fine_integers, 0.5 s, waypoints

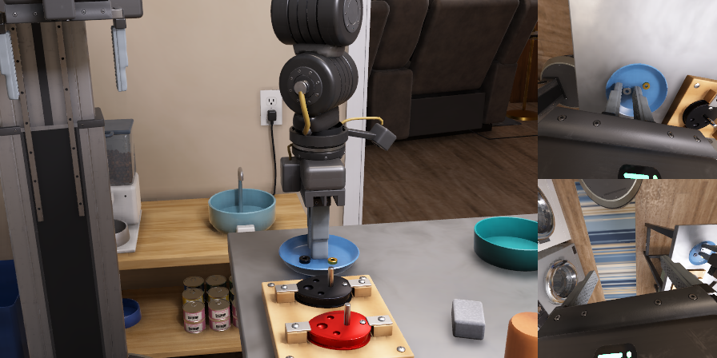R 454 41 223, 0 0 -100, 0 100 0, 110. L 550 318 16, 1 0 -100, 97 -24 0, 20. Camera 1231 35 372, -89 29 -34, 31 95 -1
45367,4114,22303,-35,31367,-13,11000,55005,31764,1613,24721,19369,101,1987

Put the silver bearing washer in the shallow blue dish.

45407,4134,22340,-35,31369,-12,11000,54875,31148,7386,24731,19374,80,4987
